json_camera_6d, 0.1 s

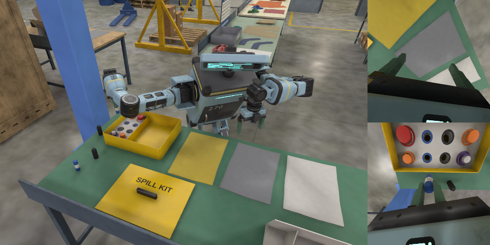R -428 -113 1535, 0 80 60, -15 60 -79, 22. L 333 32 1216, 1 81 59, 96 -18 23, 110. Base. Camera 996, -1 -81 -59
{"right": {"position": [-0.428, -0.113, 1.535], "rotation": [0.989, 0.089, -0.120, -0.149, 0.596, -0.789], "gripper": 0.022}, "left": {"position": [0.333, 0.032, 1.216], "rotation": [-0.292, -0.563, 0.773, 0.956, -0.181, 0.229], "gripper": 0.110}, "base": [0.000, 0.000, 0.000]}

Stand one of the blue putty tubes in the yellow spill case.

{"right": {"position": [-0.392, -0.098, 1.537], "rotation": [0.990, 0.073, -0.121, -0.141, 0.596, -0.791], "gripper": 0.016}, "left": {"position": [0.333, 0.032, 1.216], "rotation": [-0.291, -0.563, 0.773, 0.957, -0.181, 0.229], "gripper": 0.110}, "base": [0.000, 0.000, 0.000]}
